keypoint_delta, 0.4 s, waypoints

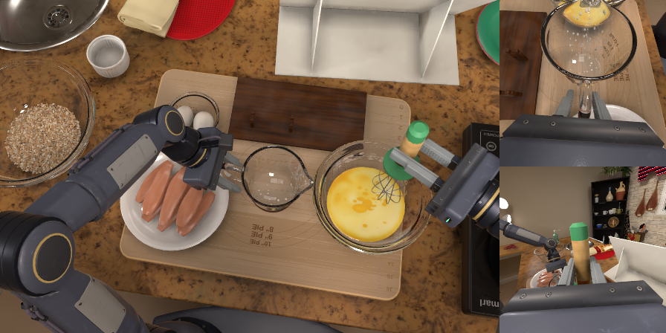R 216 680 268, -76 7 65, 65 -1 76, 26. L -47 941 308, 56 82 -13, -23 0 -97, 35. Base. Camera 1914, -2 94 33, 100 2 0

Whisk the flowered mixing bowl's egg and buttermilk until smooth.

R499499499517499520484500481 L500500500498501489503501510 B500500500
